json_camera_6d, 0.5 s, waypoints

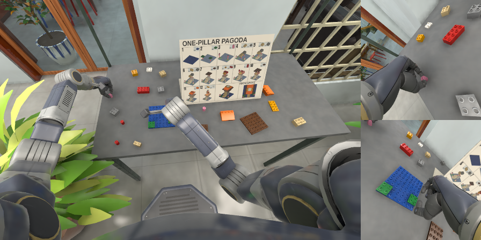R -40 -20 700, 1 50 87, -12 -86 50, 12, tips 18 28 107, 18 66 108, 6 44 74, -10 40 66, -21 39 59. L -373 -138 803, 0 51 86, -24 83 -49, 3, tips 15 -33 124, 16 -58 125, 6 -44 70, -10 -40 61, -21 -40 56. Base. Camera 645, 0 -51 -86
{"right": {"position": [-0.040, -0.020, 0.700], "rotation": [-0.993, 0.103, -0.051, -0.115, -0.859, 0.499], "gripper": 0.012, "thumb": [0.018, 0.028, 0.107], "index": [0.018, 0.066, 0.108], "middle": [0.006, 0.044, 0.074], "ring": [-0.010, 0.040, 0.066], "little": [-0.021, 0.039, 0.059]}, "left": {"position": [-0.373, -0.138, 0.803], "rotation": [0.970, 0.211, -0.122, -0.244, 0.834, -0.495], "gripper": 0.003, "thumb": [0.015, -0.033, 0.124], "index": [0.016, -0.058, 0.125], "middle": [0.006, -0.044, 0.070], "ring": [-0.010, -0.040, 0.061], "little": [-0.021, -0.040, 0.056]}, "base": [0.000, 0.000, 0.000]}

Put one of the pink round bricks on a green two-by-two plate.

{"right": {"position": [-0.041, -0.020, 0.700], "rotation": [-0.993, 0.103, -0.051, -0.115, -0.859, 0.499], "gripper": 0.036, "thumb": [0.018, 0.007, 0.122], "index": [0.015, 0.090, 0.124], "middle": [0.006, 0.044, 0.074], "ring": [-0.010, 0.040, 0.066], "little": [-0.021, 0.039, 0.059]}, "left": {"position": [-0.373, -0.138, 0.803], "rotation": [0.970, 0.212, -0.122, -0.244, 0.834, -0.495], "gripper": 0.000, "thumb": [0.016, -0.048, 0.119], "index": [0.018, -0.043, 0.120], "middle": [0.006, -0.044, 0.065], "ring": [-0.010, -0.041, 0.057], "little": [-0.021, -0.041, 0.053]}, "base": [0.000, 0.000, 0.000]}
